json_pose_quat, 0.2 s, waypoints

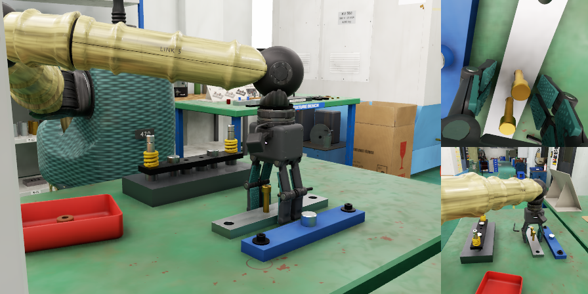R 825 -61 870, 1 0 -100, -100 -8 -1, 61. Base. Camera 1379 -571 1125, -80 57 -19, 58 81 0
{"arm": {"position": [0.825, -0.061, 0.870], "rotation": [0.001, -0.734, 0.679, -0.004], "gripper": 0.061}, "base": [0.000, 0.000, 0.000]}

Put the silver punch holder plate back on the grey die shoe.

{"arm": {"gripper": 0.021}}
